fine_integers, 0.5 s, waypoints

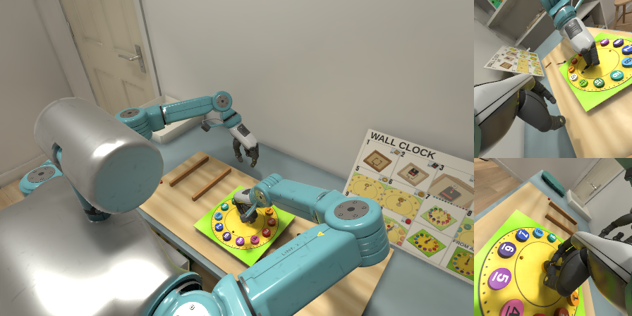R 478 -9 52, 0 0 -100, 31 95 0, 2, tips 16 34 106, 18 58 108, 6 45 63. L 626 101 126, 0 0 -100, -8 100 0, 19, tips 15 -23 124, 15 -71 125, 6 -43 74. Base. Camera -8 -421 801, 58 52 -62, 64 -77 -4
47806,-918,5175,4913,31027,-32,241,1633,3394,10606,1835,5796,10761,634,4473,6288,62600,10088,12555,-1331,31380,-75,1859,1452,-2331,12388,1500,-7071,12520,602,-4309,7366,0,0,0

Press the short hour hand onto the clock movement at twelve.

48075,-860,5087,4910,31038,-48,25,1705,4072,10309,2010,4934,10324,636,4480,6285,62633,10089,12494,-1331,31388,-75,1873,1465,-2313,12390,1486,-6954,12510,575,-4355,7344,3,6,1
